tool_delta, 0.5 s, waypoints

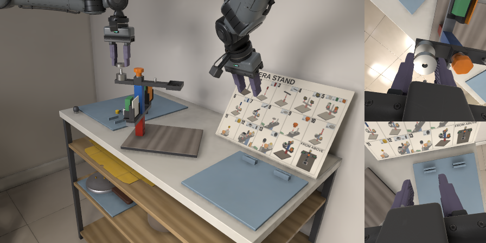R 206 234 811, 38 85 37, 69 0 -72, 43. L -213 217 1029, 0 100 0, 98 0 -18, 36. Base. Camera 511, 2 39 92, 100 -4 0

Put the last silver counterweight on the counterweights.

R500500500 L502500508500500501490 B500500500
